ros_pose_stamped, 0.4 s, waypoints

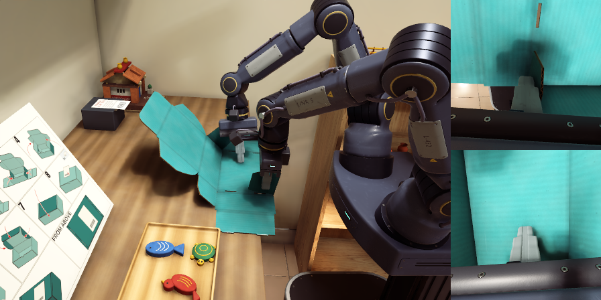R 453 -137 847, -13 28 -95, 99 -6 -15, 0. L 404 41 876, -2 -14 -99, -9 -99 15, 0. Base. Camera 567 791 1393, -6 -87 -49, -100 4 5
right_pose: {position: {x: 0.4530, y: -0.1367, z: 0.8470}, orientation: {x: -0.725, y: -0.671, z: -0.050, w: 0.148}}
right_gripper: {position: 0.0000}
left_pose: {position: {x: 0.4044, y: 0.0406, z: 0.8765}, orientation: {x: 0.996, y: -0.046, z: -0.007, w: 0.073}}
left_gripper: {position: 0.0000}
base: {forward: 0.0000, left: 0.0000, turn_left: 0.000}

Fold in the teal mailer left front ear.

right_pose: {position: {x: 0.4509, y: -0.1364, z: 0.8404}, orientation: {x: -0.726, y: -0.669, z: -0.047, w: 0.151}}
left_pose: {position: {x: 0.3933, y: -0.0101, z: 0.8577}, orientation: {x: 0.998, y: -0.046, z: -0.006, w: 0.033}}
base: {forward: 0.0001, left: -0.0001, turn_left: 0.000}
